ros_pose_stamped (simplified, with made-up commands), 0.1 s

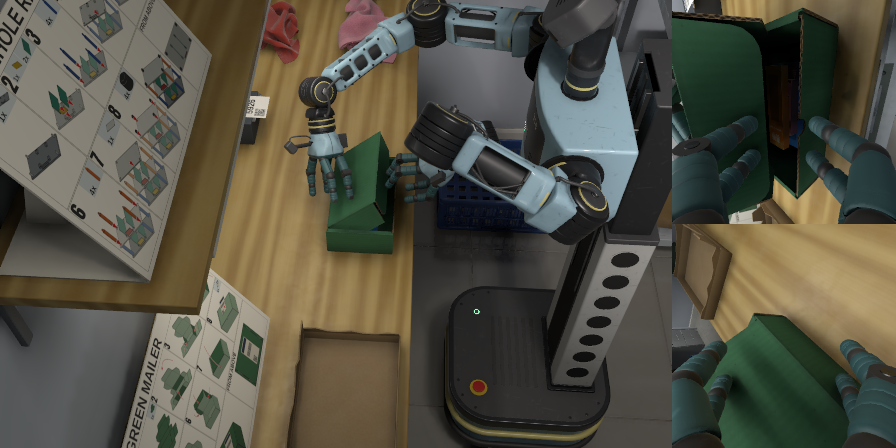R 529 4 899, -15 61 -78, 49 -63 -60, 104, tips 19 -60 131, 19 60 131, -19 60 131, -19 -61 131. L 374 -17 908, 73 -2 -69, -69 2 -73, 46, tips 19 30 131, 19 -32 131, -19 -31 131, -19 30 131. Base. Camera 372 1148 2235, 8 -62 -78, -100 -9 -3
right_pose: {position: {x: 0.5287, y: 0.0039, z: 0.8990}, orientation: {x: -0.904, y: -0.266, z: -0.014, w: 0.335}}
right_gripper: {position: 0.1039}
right_thumb: {thumb_x: 0.0186, thumb_y: -0.0602, thumb_z: 0.1309}
right_index: {index_x: 0.0186, index_y: 0.0599, index_z: 0.1313}
right_middle: {middle_x: -0.0186, middle_y: 0.0605, middle_z: 0.1313}
right_ring: {ring_x: -0.0186, ring_y: -0.0609, ring_z: 0.1310}
left_pose: {position: {x: 0.3740, y: -0.0172, z: 0.9081}, orientation: {x: -0.639, y: 0.660, z: -0.283, w: 0.277}}
left_gripper: {position: 0.0460}
left_thumb: {thumb_x: 0.0186, thumb_y: 0.0304, thumb_z: 0.1313}
left_index: {index_x: 0.0186, index_y: -0.0318, index_z: 0.1310}
left_middle: {middle_x: -0.0186, middle_y: -0.0315, middle_z: 0.1312}
left_ring: {ring_x: -0.0186, ring_y: 0.0302, ring_z: 0.1308}
base: {forward: 0.0000, left: 0.0000, turn_left: 0.000}

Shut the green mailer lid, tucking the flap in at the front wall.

right_pose: {position: {x: 0.5247, y: 0.0029, z: 0.8995}, orientation: {x: -0.894, y: -0.296, z: -0.023, w: 0.335}}
right_gripper: {position: 0.1040}
right_thumb: {thumb_x: 0.0186, thumb_y: -0.0593, thumb_z: 0.1313}
right_index: {index_x: 0.0186, index_y: 0.0602, index_z: 0.1313}
right_middle: {middle_x: -0.0186, middle_y: 0.0604, middle_z: 0.1314}
right_ring: {ring_x: -0.0186, ring_y: -0.0598, ring_z: 0.1313}
left_pose: {position: {x: 0.3734, y: -0.0170, z: 0.8978}, orientation: {x: -0.640, y: 0.661, z: -0.280, w: 0.274}}
left_gripper: {position: 0.0450}
left_thumb: {thumb_x: 0.0186, thumb_y: 0.0307, thumb_z: 0.1306}
left_index: {index_x: 0.0186, index_y: -0.0305, index_z: 0.1310}
left_middle: {middle_x: -0.0186, middle_y: -0.0285, middle_z: 0.1312}
left_ring: {ring_x: -0.0186, ring_y: 0.0306, ring_z: 0.1309}
base: {forward: 0.0001, left: 0.0000, turn_left: 0.000}
